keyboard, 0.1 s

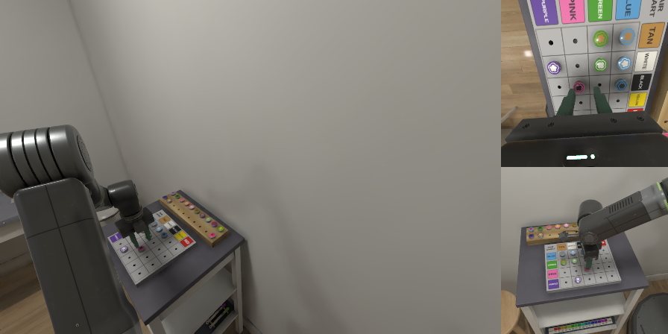R -410 622 540, 0 100 0, 66 0 75, 35. Camera 685, 0 49 87, 100 0 0

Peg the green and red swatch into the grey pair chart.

> d14 r2 w16
